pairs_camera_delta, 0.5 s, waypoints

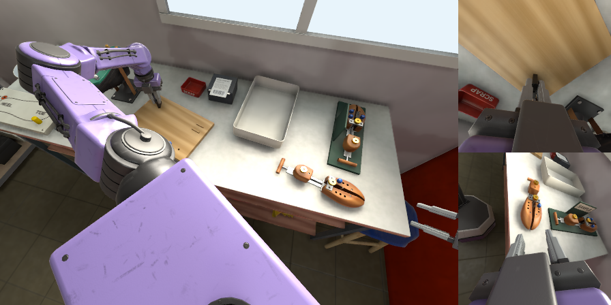R 546 181 548, -61 -23 76, 25 -96 -8, 45. L -325 -237 855, 0 48 87, -100 5 -3, 13. Base. Head 48 61. Camera 703, 0 -48 -88

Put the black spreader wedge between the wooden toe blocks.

R: position x=+0 y=+0 z=+0 | L: position x=+35 y=-2 z=-44 rotation rx=+0.0 ry=-1.9 rz=-3.6 grip=-12 | base forward=+0 left=+0 turn_left=+0.0 | head pan=-0.1 tilt=+0.0
